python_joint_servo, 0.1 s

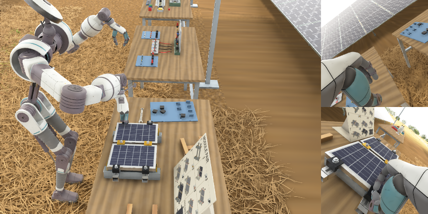R joints 111 51 -108 124 64 -108 154, 571 -270 115, 1 0 -100, 17 -99 0, 0, tips 24 44 133, 28 72 136, 9 56 79. L joints 4 56 49 133 69 -97 14, 444 524 290, 0 1 -100, -100 0 0, 40, tips 21 -28 153, 33 -89 155, 9 -88 155. Torso joints 503. Base. Camera 807 -1739 1232, -1 83 -56, 100 3 2
right.servo_j([1.937, 0.884, -1.893, 2.163, 1.123, -1.891, 2.691])
right.gripper.move(0.000)
right.move_thumb(0.024, 0.044, 0.133)
right.move_index(0.028, 0.072, 0.136)
right.move_middle(0.009, 0.056, 0.079)
left.servo_j([0.068, 0.975, 0.854, 2.316, 1.207, -1.688, 0.250])
left.gripper.move(0.040)
left.move_thumb(0.021, -0.028, 0.153)
left.move_index(0.033, -0.089, 0.155)
left.move_middle(0.009, -0.088, 0.155)
torso.move(0.503)
base.move(0.000, 0.000, 0.000)

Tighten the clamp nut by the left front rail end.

right.servo_j([1.988, 0.976, -1.973, 2.269, 0.887, -1.709, 2.308])
right.gripper.move(0.001)
right.move_thumb(0.025, 0.043, 0.133)
left.servo_j([0.068, 0.975, 0.854, 2.319, 1.207, -1.689, 0.252])
